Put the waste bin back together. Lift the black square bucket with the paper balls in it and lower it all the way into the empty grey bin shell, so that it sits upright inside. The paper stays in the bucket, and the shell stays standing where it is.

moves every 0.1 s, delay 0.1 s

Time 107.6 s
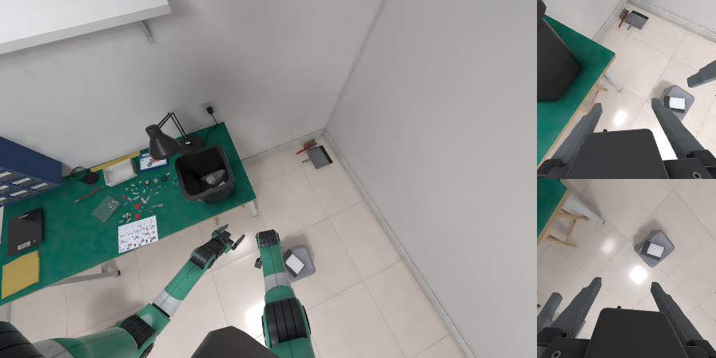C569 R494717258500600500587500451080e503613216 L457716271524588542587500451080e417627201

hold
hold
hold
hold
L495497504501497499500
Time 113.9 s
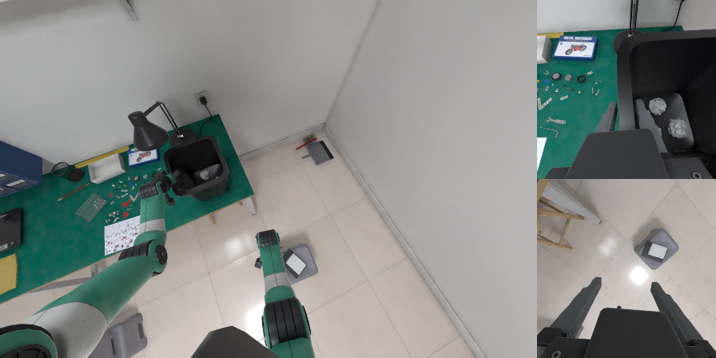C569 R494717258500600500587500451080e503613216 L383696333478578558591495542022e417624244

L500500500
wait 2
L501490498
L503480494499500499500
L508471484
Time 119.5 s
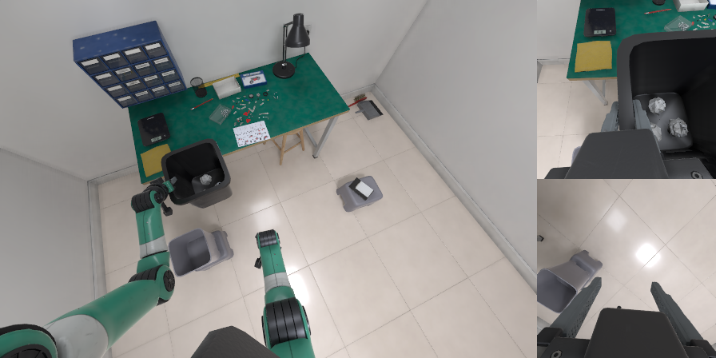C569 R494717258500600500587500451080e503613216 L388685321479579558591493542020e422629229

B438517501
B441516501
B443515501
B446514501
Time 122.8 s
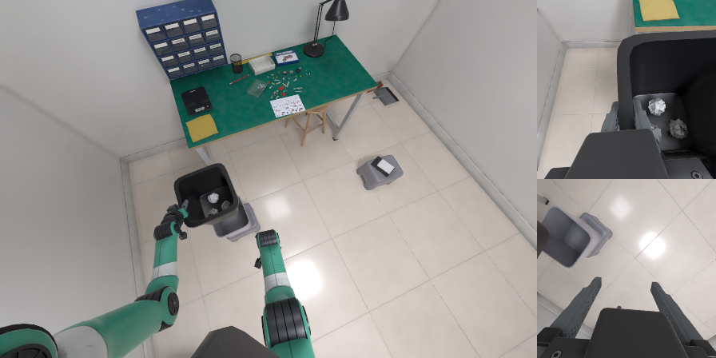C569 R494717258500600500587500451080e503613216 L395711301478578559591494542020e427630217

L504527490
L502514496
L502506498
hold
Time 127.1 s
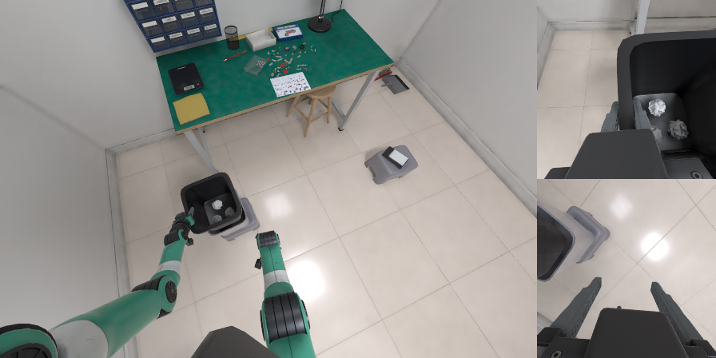C569 R494719258500600501587501451080e503609219 L396724297479578559591494542020e425628223

R500529501e500528500 L502527501e500528500
R499529501e500528500 L502527501e500528500
R499530501e500529499 L501528501e500528501
R499530501e500529499 L502529501e500528501
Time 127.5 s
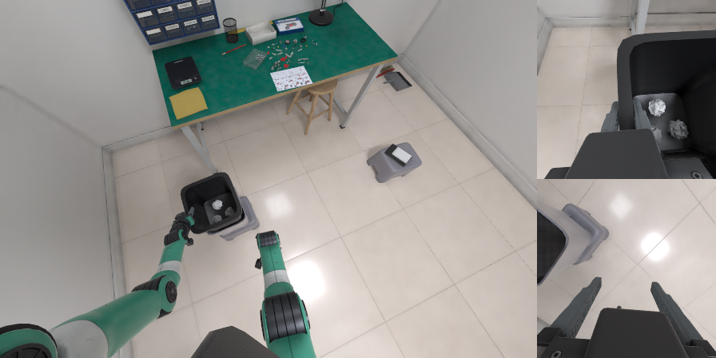C569 R494718258500600501587500451080e503609219 L397724297479578559591494542020e425628223

R500530501e500529499 L501528501e500528501
R500530501e500528500 L502528501e500528500
R500529501e500528500 L502527500e501528499
R500530501e500528500 L502528500e500528500
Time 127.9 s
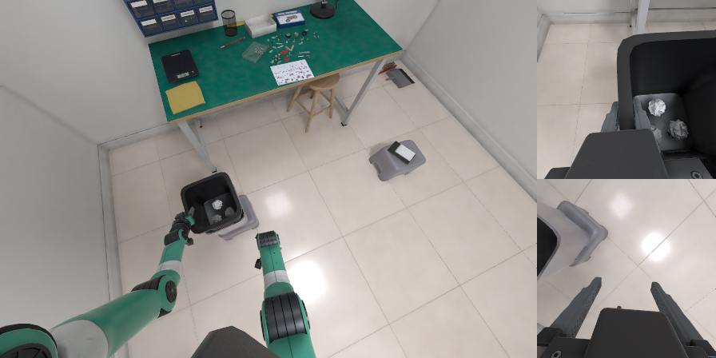C569 R494719258500600501587500451080e503609219 L396724297479578559591494542020e425628223

R500529501e500528500 L502528500e501528499
R500530501e500528500 L501528501e500528500
R500529501e500528500 L501528501e500528500
R500530501e500529499 L501528501e500528501
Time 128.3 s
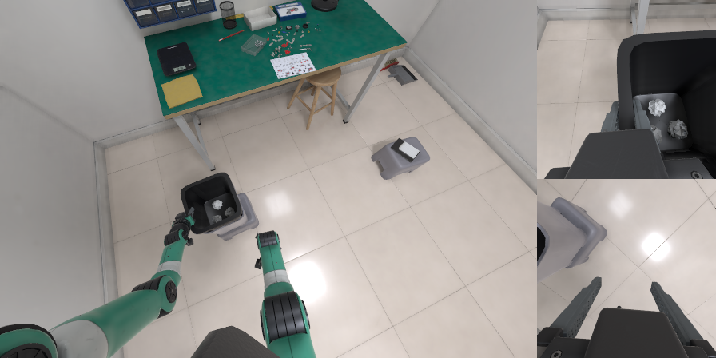C569 R494718258500600501587500451080e503609219 L397724297479578559591494542020e425628223

R499529501e500528500 L502527501e501528499
R499530501e500529499 L502528501e500528500
R499529501e500528500 L502528500e501528499
R500529501e500528500 L502528500e500528499
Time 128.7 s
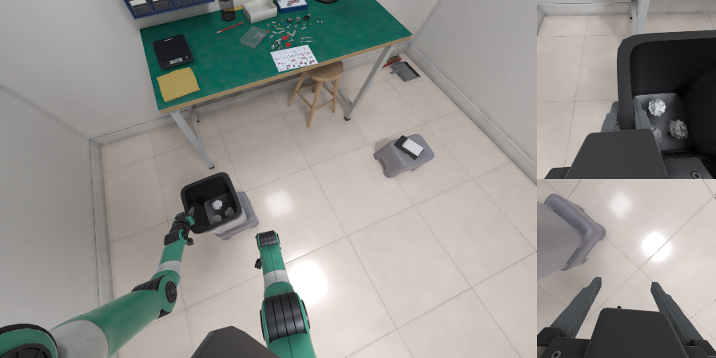C569 R494718258500600501587500451080e502609219 L397724297479578559591494542020e425628223

R500528501e500528500 L502526500e501528497
R500525501e502536491 L502523501e502528494
R500521501e503537486 L501519501e502525494
R500516500e503529488 L501515501e502519496
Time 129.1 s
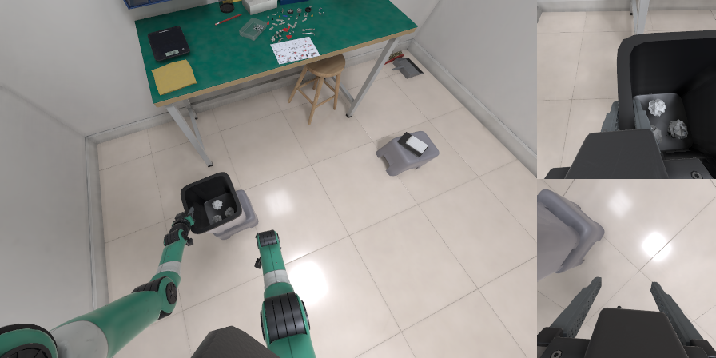C569 R494718258500600500587500451080e503609219 L397723297479578559591493542020e425628222

R500512499e501517495 L501511500e501513499
R500508500e500508499 L502507501e500508500
hold
hold
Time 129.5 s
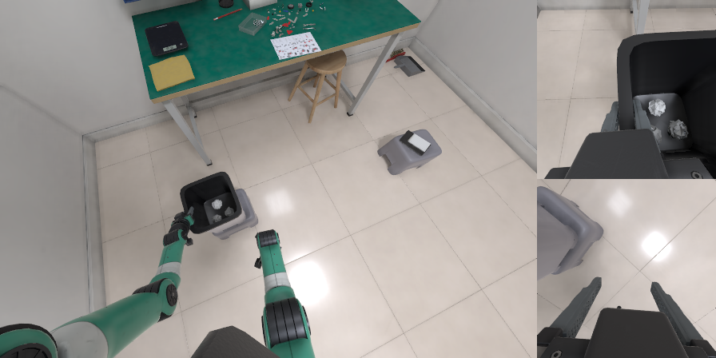C569 R494717258500600500587500451080e503613216 L397722297478578559591494542020e425629221

hold
hold
L501501501
L501503501
L501506501
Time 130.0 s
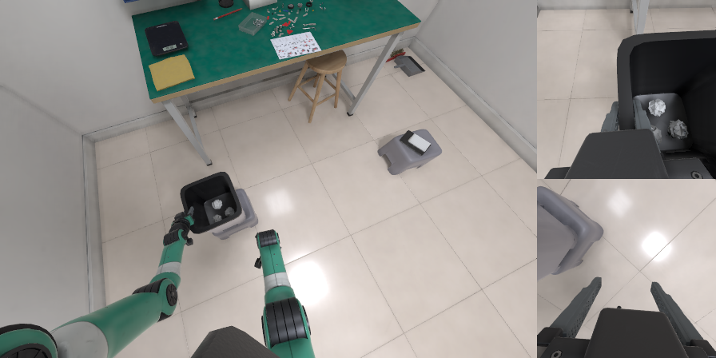C569 R494717258500600500587500451080e503613216 L397722297479578559591494542020e425630221

L502506501
L502507500
L500499499500500500500
R501500500
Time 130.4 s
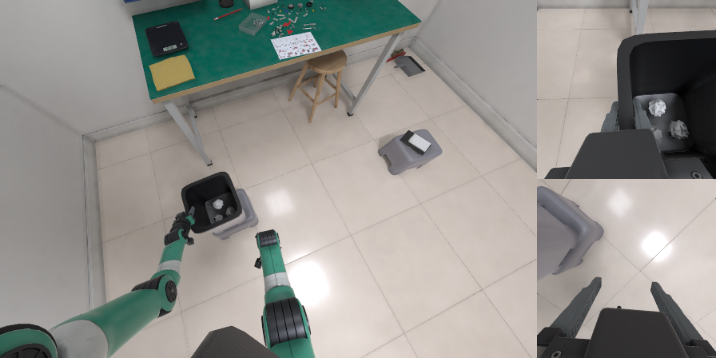C569 R494717258500600500587500451080e503613216 L397724298479578559591492542020e425629223

L501499499
hold
hold
hold
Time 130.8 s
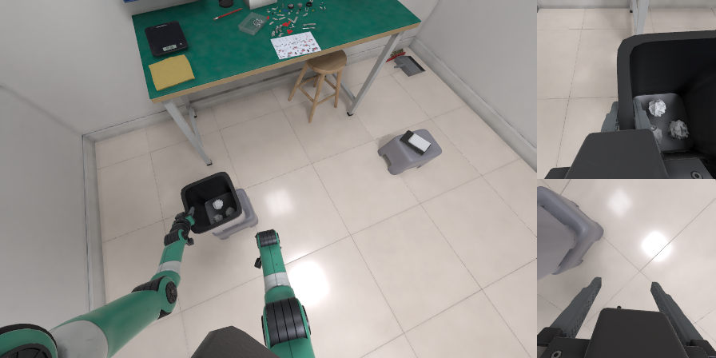C569 R494717258500600500587500451080e503613216 L397723297479578559591493542020e425630223

L500500500500500501512
hold
hold
hold
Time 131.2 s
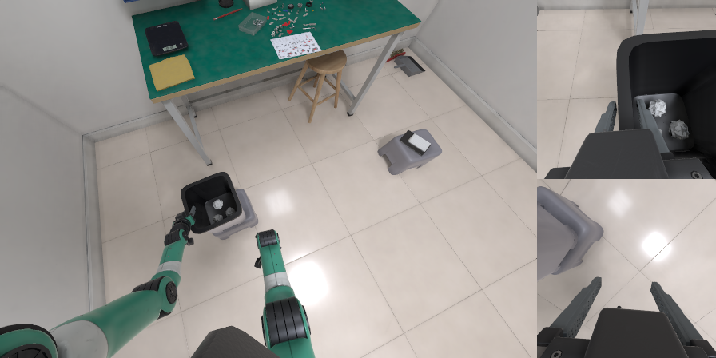C569 R494717258500600500587500451080e503613216 L397723297479578559591493542032e425630223

L500500500500500500527
L501492498
L502482496500500500529
L504468490
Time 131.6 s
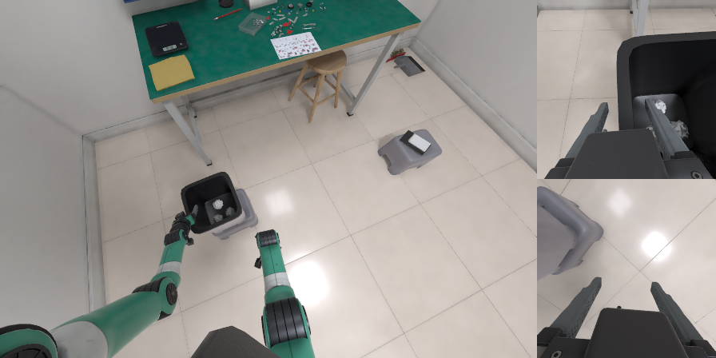C569 R494717258500600500587500451080e503613216 L397722297478578559591493542066e425630222

L506457484500500500507
L508451477
L510450471
L512454466
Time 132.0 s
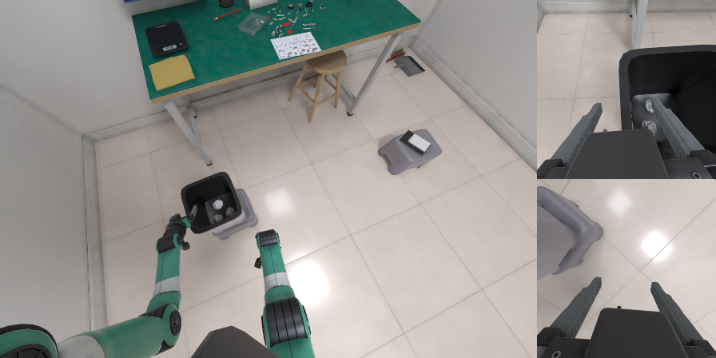C569 R494717258500600500587500451080e503613216 L399708291479578559591494542080e430629208

L513460464
L512469469
L509479476
L505488486
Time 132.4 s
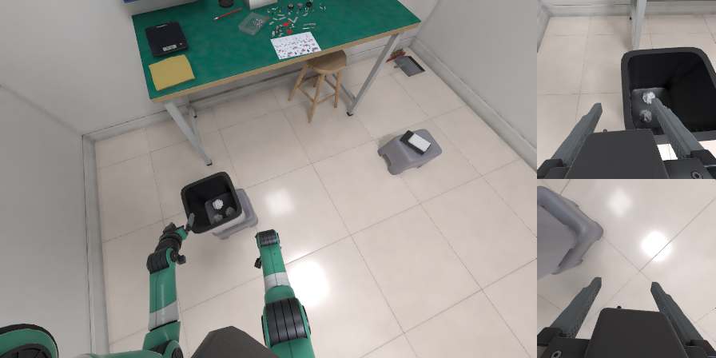C569 R494717258500600500587500451080e503613216 L404694280479578559591493542080e437624192

hold
hold
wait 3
L500500499
L499501499
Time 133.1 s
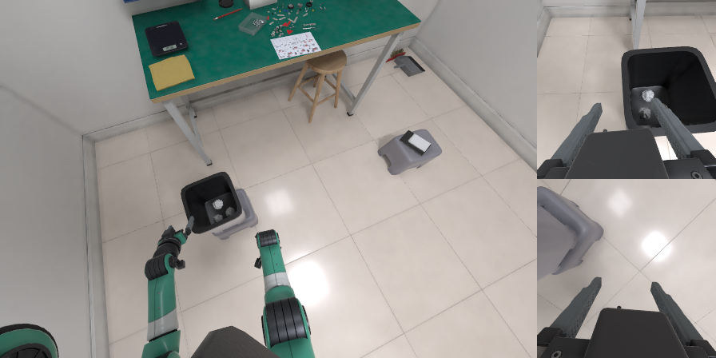C569 R494717258500600500587500451080e503613216 L404692277478578559591493542080e439622188

hold
L499501499
hold
hold
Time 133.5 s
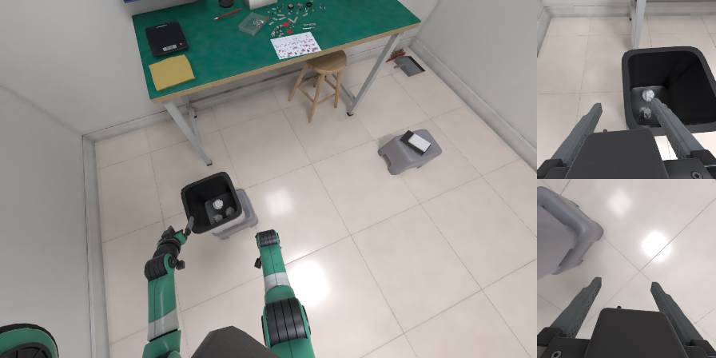C569 R494717258500600500587500451080e503613216 L404693277479578559591493542080e439622188

hold
hold
hold
hold
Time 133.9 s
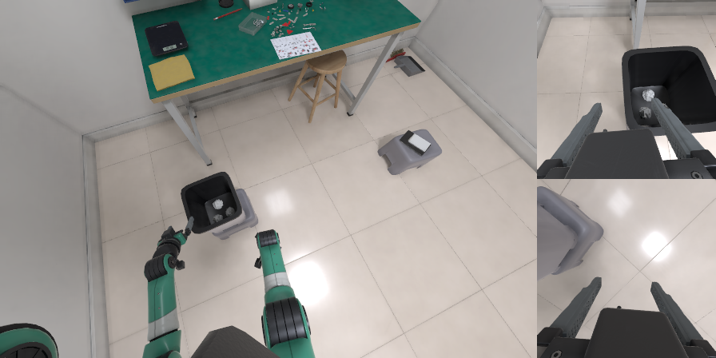C569 R494717258500600500587500451080e503613216 L404693277479578559591493542080e439622188

hold
hold
hold
hold
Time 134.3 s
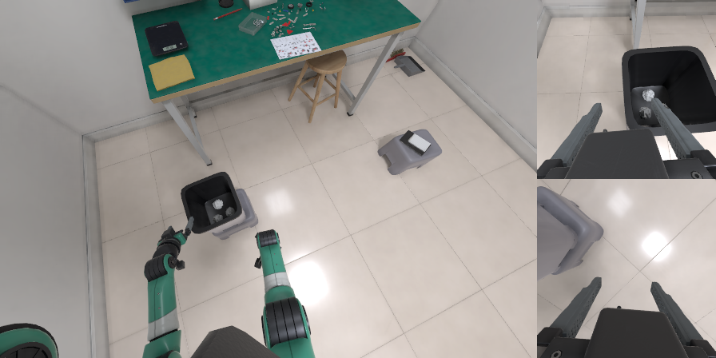C569 R494717258500600500587500451080e503613216 L404693277479578559591493542080e439622188

done
